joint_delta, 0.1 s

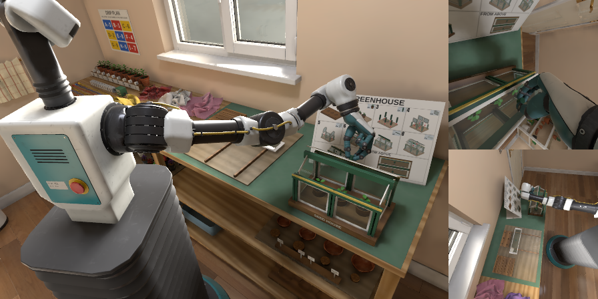R joints 51 48 34 -6 -104 35, 298 -708 955, -55 31 -77, -10 -95 -30, 6, tips 15 35 124, 24 56 125, 7 56 126, -10 43 56, -22 42 51. Torso joints 354. Base. Camera -489 -500 1555, 79 22 -58, 18 -98 -13

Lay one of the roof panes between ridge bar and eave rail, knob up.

R499499498500503502494t500514495i499495498m499493497r500500500l501500500 B500500500
